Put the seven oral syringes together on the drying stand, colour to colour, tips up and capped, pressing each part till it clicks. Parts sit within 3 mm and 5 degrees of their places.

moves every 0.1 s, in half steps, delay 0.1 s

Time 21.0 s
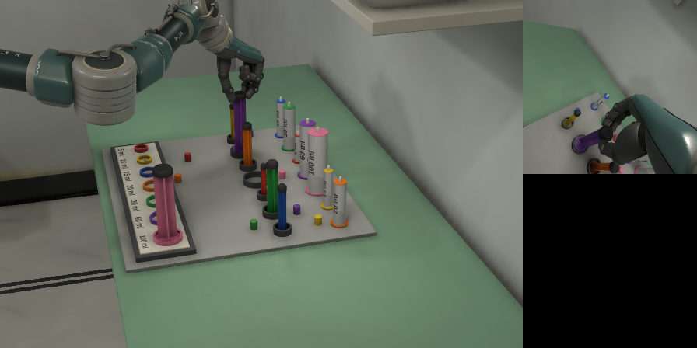C527 R489663656501600500579499561020t515528624i524564625m507563625r490540558l479540553e436621565

R452468470r500501499l500501499
R442490447
R445504420t501511497m499494498r500501499l500501499
R456504400t501513497i499494499m499493498r500501499
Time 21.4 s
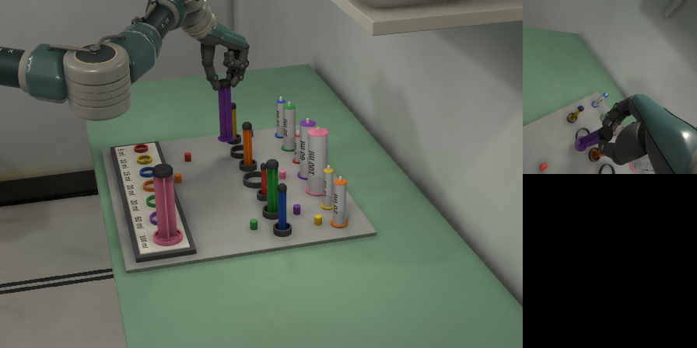C527 R480656650501600500579499561020t515528624i524564625m507563625r490541557l478541552e435618557

R464506391t501514496i498493498m500492497r500502499e449504397
R467506390e441498398
R466506392
R467506390
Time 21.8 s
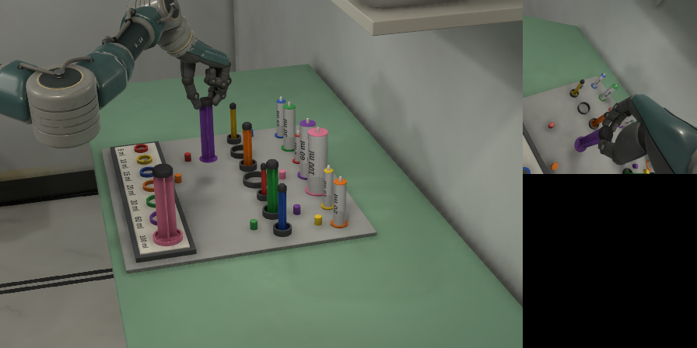C527 R472657629501600500579499561020t515529624i523564625m507563625r490543556l478542551e424619536

R469504391
R469506391
R469504395
R470504402e410484435
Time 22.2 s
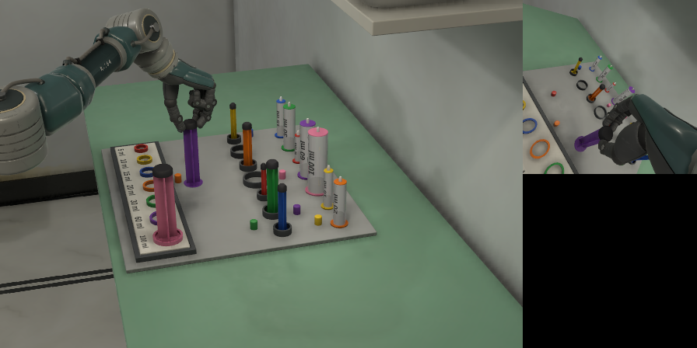C527 R466658606501600500579499561020t515528624i523564625m507563625r490543556l478542551e408619518

R477502427e428488454
R486502452e453492473
R492502479
R497500492
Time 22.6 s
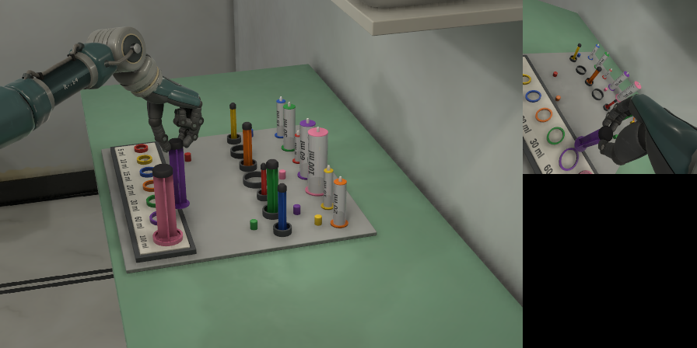C527 R461659589501600500579499561020t515528624i523564625m507563625r490543556l478542551e393617508

hold
hold
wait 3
R489500500
R477500497
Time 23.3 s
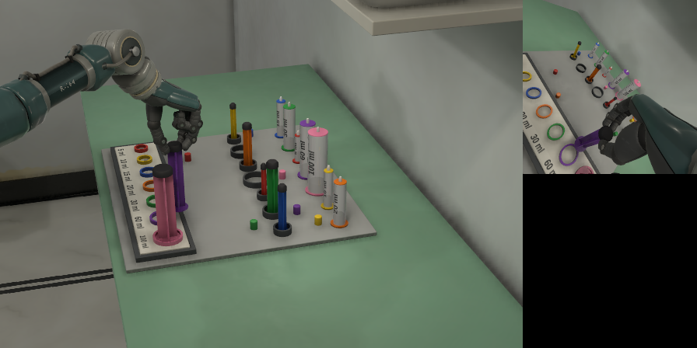C527 R461659588501600500579500561020t515528624i523564625m507563625r490543556l478542551e392617508

R468500493
R465500491
R472504494
R481506498
